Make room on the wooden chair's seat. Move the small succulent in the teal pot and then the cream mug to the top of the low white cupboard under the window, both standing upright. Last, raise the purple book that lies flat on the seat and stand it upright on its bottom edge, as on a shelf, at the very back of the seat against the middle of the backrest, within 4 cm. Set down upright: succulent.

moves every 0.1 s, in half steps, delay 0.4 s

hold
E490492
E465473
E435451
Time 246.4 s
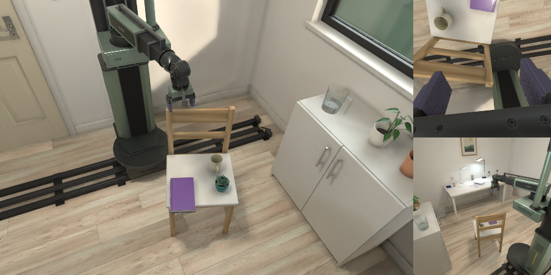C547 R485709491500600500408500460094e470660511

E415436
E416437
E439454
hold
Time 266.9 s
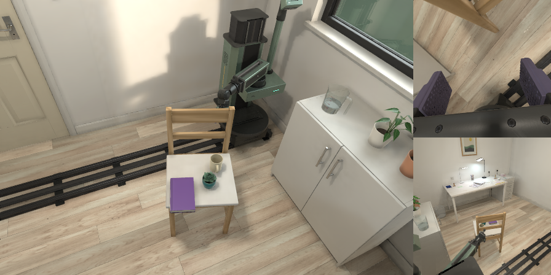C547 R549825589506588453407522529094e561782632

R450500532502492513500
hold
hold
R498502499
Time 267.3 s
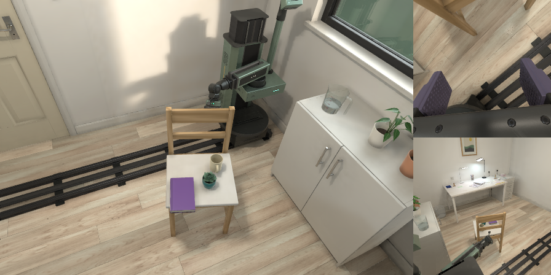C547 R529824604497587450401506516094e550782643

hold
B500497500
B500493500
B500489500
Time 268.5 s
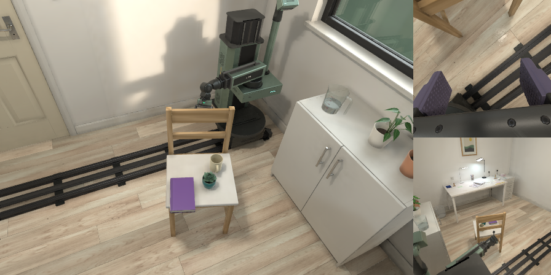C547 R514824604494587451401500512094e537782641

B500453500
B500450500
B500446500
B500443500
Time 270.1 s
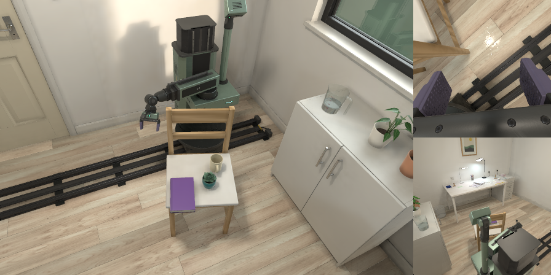C547 R425825565494587451401500512094e449782602

B501426500
B500427500
B500428500
B500429500
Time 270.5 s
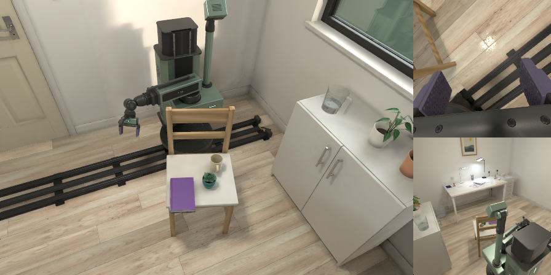C547 R395824552494587451401500512094e419782589

B500430500
B500431500
B500434500
B501436500
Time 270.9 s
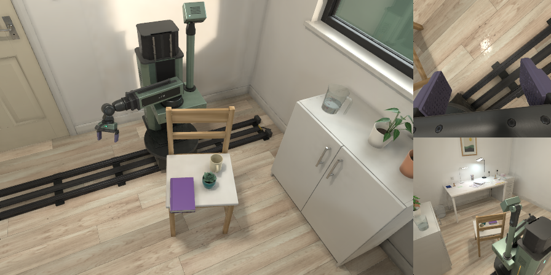C547 R369825540494587451401500512094e389782576

B501438500
B500440500
B500443500
B500446500
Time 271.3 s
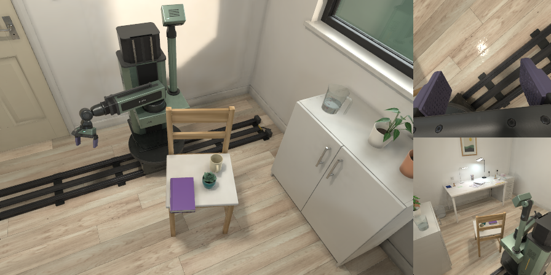C547 R337825526494587451401500512094e361782564

B500450500
B500453500
B500456500
B500460500
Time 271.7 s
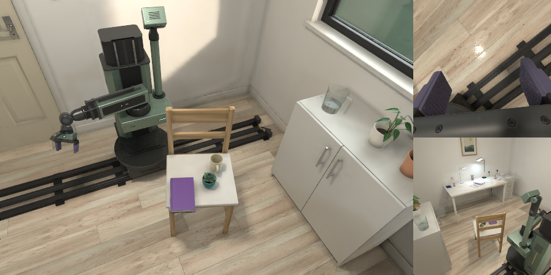C547 R313825515494587451401500512094e336782553

B500463500
B501467500
B501472500
B499476500
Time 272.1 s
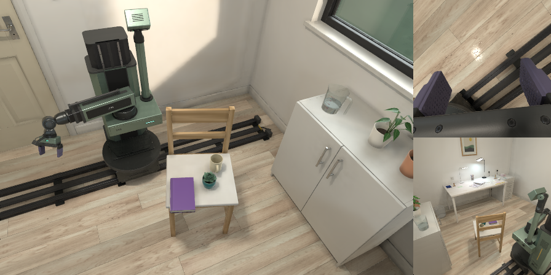C547 R295825508494587451401500512094e317782544

B499480500
B501484500
B501489500
B500494500
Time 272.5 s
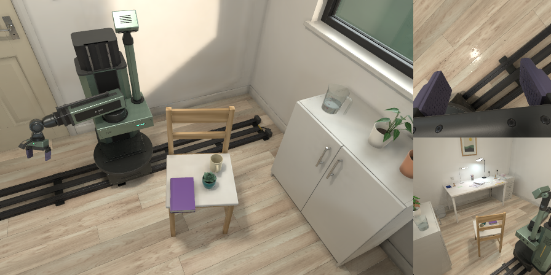C547 R280825500494587451401500512094e303782538

hold
hold
hold
hold
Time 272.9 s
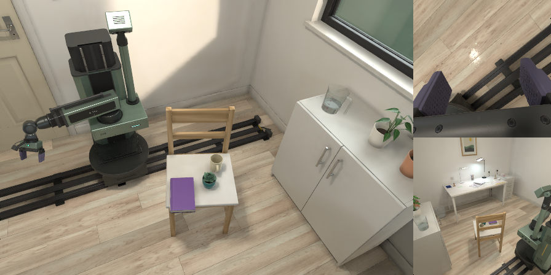C547 R274825498494587451401500512094e297782535

R545506485506488494500
R588510467512476487500
R604510464515470486500
R605508466515470486500
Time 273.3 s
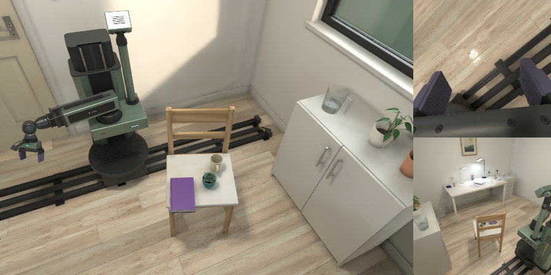C547 R273825497494587451401500512094e296782535

R605506466515468486500
R605504466512468487500
R605502468512468489500
R604502470512468489500
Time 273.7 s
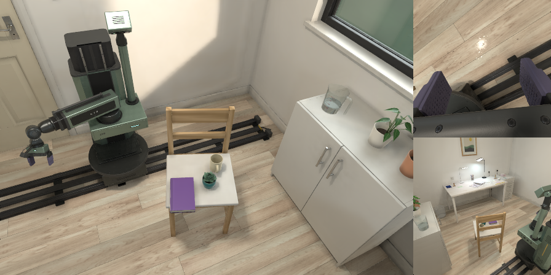C547 R291826491509591460400508495094e304782529

R603500472511468491500
R606500477509466492500
R607498481508468494500
R606498483506468494500
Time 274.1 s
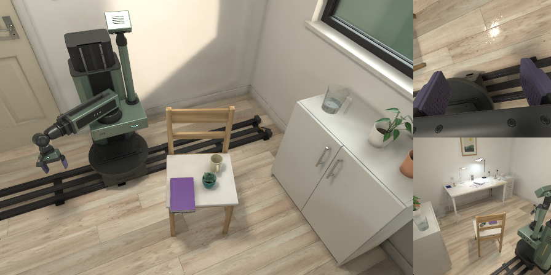C547 R311827485523593471404516476094e316782518

R605498485506468495500
R606498490504468495500
R607498494503468497500
R608498497501468496500
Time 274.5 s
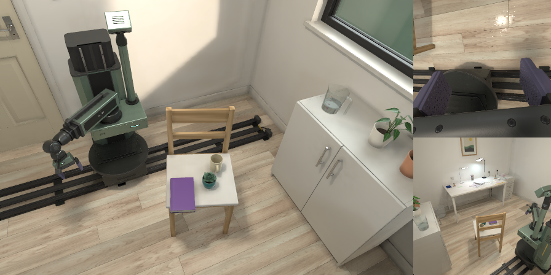C547 R337827479533593487415524453094e330782509

R607498494499470496500
R607498492499470496500
R607498492499470496500
R607498494497470495500
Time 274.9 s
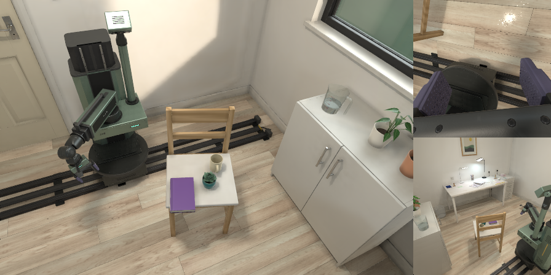C547 R358827478536593498427527437094e346782503

R606500496495472496500
R606500496495474496500
R608498499495474494500
R608496499495474494500
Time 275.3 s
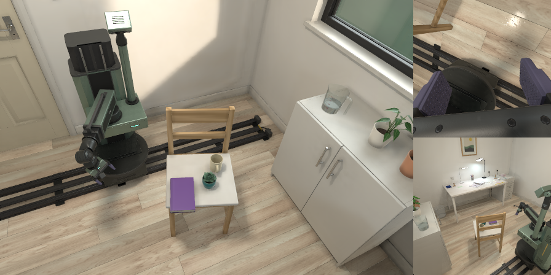C547 R384827477537592507446528420094e363782499

R607498500493476496500
R609498501493478496500
R608496503492480493500
R608496505492480493500
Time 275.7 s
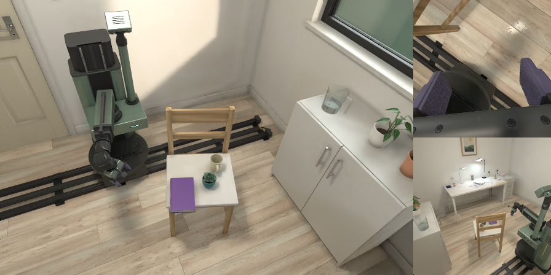C547 R408827476537592512464526410094e382782495

R608496505492480493500
R608498505492482493500
R609498507492482493500
R609498507492484493500
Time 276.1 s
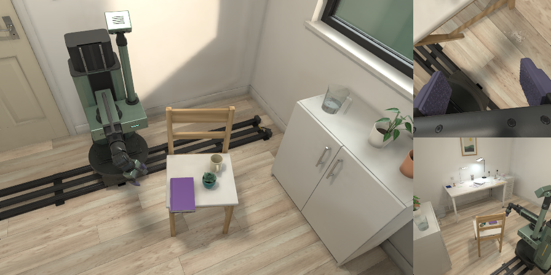C547 R428827477538592513479522405094e400782493

R608496509492484491500
R608496509490486491500
R608496509490488491500
R608496509492488491500
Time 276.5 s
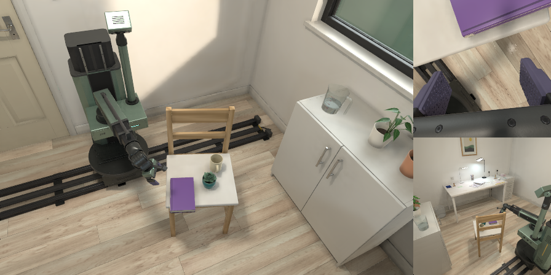C547 R455826478539591513495516401094e419782493

R608496509492488491500
R608496509490488491500
R606496509490490491500
R600494509490492491500
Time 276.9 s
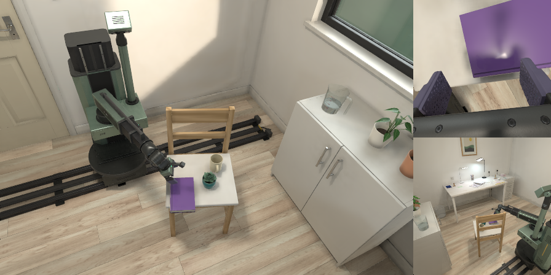C547 R476826480543590511505510401094e438782494

R563494505
hold
R503498499
hold
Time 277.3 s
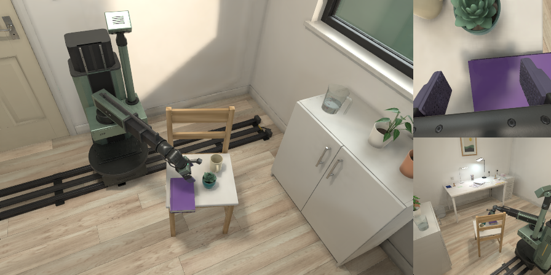C547 R499825483546588509514503401094e458782495

hold
hold
R526500504
R549500509
R558500510500498500500
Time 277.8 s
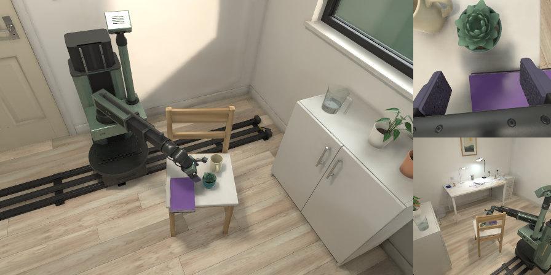C547 R507824483549587508516500401094e464782496

R556500507
R558500508
R554500509
R532500506
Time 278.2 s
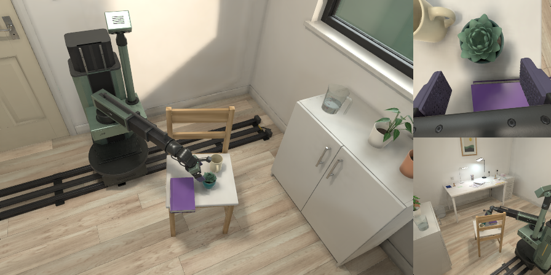C547 R514824485549587508516500401094e469782496

R510500503
hold
R500500500
hold
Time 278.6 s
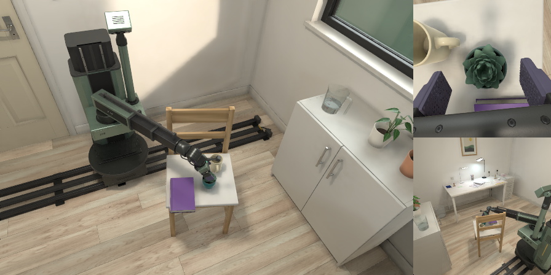C547 R526824487548587508517500401094e481782497

R500510500e498510499
R500526500e498526499
R500542500e500538500
R500552500e502544501
R500558500e506544502
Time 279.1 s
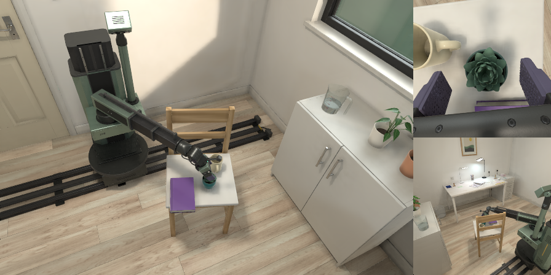C547 R526825487549587508517500401094e482782497

R500554500e502544501
R500554500e500542500
R500548500e498542499
R500534500e494538500
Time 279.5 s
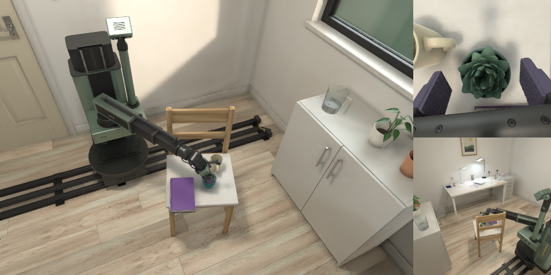C547 R526832487548587508517500401094e482790497

hold
hold
hold
hold
